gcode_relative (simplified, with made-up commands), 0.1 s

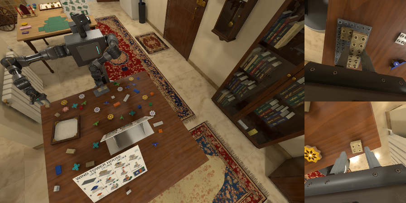R 375 -583 55, 0 1 -100, -18 -98 -1, 48. L 429 -36 59, 0 0 -100, 99 13 0, 30. Base. Camera 1447 -17 1156, -47 29 -83, 47 88 5

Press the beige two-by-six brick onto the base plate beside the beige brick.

T2 G91 G1 X0.0 Y0.0 Z0.0 A0.0 B0.0 C0.0 S0.0
